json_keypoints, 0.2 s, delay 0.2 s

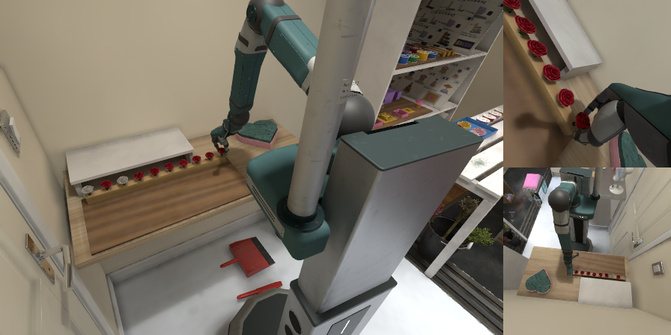R 581 103 74, 6 -15 -99, 92 38 0, 20, tips 15 22 124, 15 71 126, 6 44 72. Base. Camera -331 417 734, 70 -36 -61, -41 -91 6
{"arm": {"points": [573.8, 121.1, 192.4, 562.3, 95.8, 74.0, 599.2, 111.0, 73.9], "thumb": [15.2, 22.4, 124.4], "index": [15.0, 70.8, 125.6], "middle": [6.5, 43.7, 71.7]}, "base": [0.0, 0.0, 0.000]}

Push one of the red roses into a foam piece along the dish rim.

{"arm": {"points": [574.6, 120.1, 242.9, 570.7, 98.1, 124.4, 592.3, 107.0, 124.4], "thumb": [15.2, 27.4, 123.5], "index": [15.0, 66.0, 124.8], "middle": [6.4, 43.7, 69.6]}}
